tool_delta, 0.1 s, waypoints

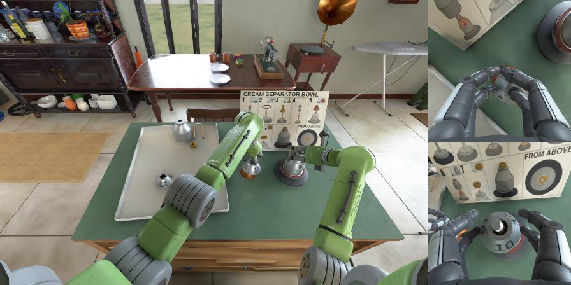R 356 560 480, -16 69 70, 98 18 5, 69, tips 19 -44 147, 18 41 147, -18 46 147, -18 -46 147. L 159 614 500, 18 96 21, 76 0 -65, 0, tips 18 8 146, 18 -5 146, -18 -9 145, -18 10 145. Base. Camera 692, 0 72 70, 100 0 0

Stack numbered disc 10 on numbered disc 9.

R497501503500500500501t500500500i500500500m500495500r500504500 L499500502500500500501t500503499i500497499m500497501r500503501 B500500500
